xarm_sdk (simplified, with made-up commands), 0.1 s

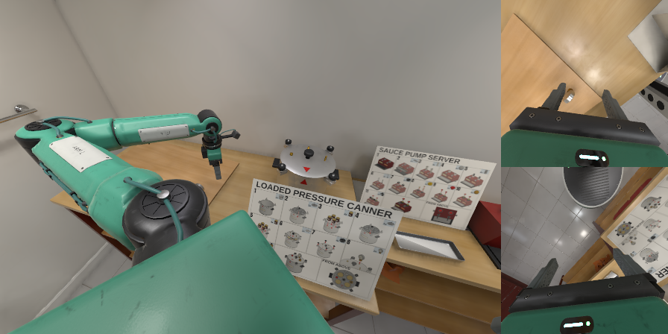R 397 -148 1146, 0 0 -100, 0 100 0, 110. L 260 575 987, 0 -1 -100, -33 -94 1, 72. Base. Head 57 41. Camera 98 72 1451, 41 63 -66, 84 -54 0
right.set_servo_cartesian([396.9, -148.1, 1145.9, -179.9, -0.1, -180.0])
right.set_gripper_position(850)
left.set_servo_cartesian([259.5, 575.0, 987.4, 179.6, -0.1, -19.1])
left.set_gripper_position(559)
base.move(0.0, 0.0, 0.0)
head.move(57.2, 41.2)

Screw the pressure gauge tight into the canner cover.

right.set_servo_cartesian([397.1, -148.0, 1146.0, -180.0, -0.2, -180.0])
left.set_servo_cartesian([228.3, 602.9, 962.7, 179.7, 0.1, 0.0])
base.move(0.1, -0.2, 0.0)
head.move(57.1, 41.2)
